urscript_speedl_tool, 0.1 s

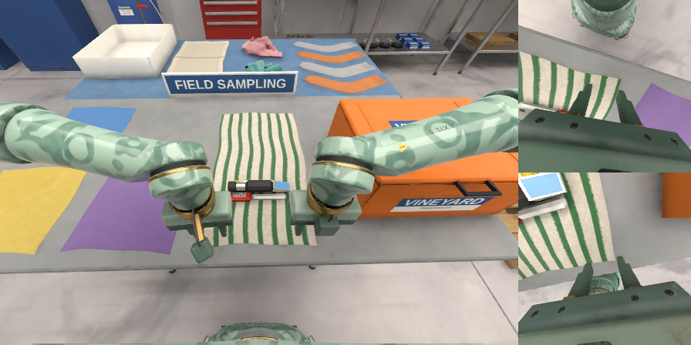R 111 414 175, 0 100 1, 100 0 1, 44. L -103 419 171, 1 100 1, -100 1 -9, 44. Base. Head 0 52. Camera 470, 0 78 62, 100 0 0

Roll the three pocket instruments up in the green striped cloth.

speedl(in_tool([-0.009, -0.012, 0.062, 0.00, 0.00, 0.00]), a=5) # right
rq_move(153) # right
speedl(in_tool([0.006, 0.006, 0.055, 0.00, 0.01, 0.16]), a=5) # left
rq_move(152) # left
set_base([0.000, 0.000, 0.00])
set_head([0.00, 0.00])
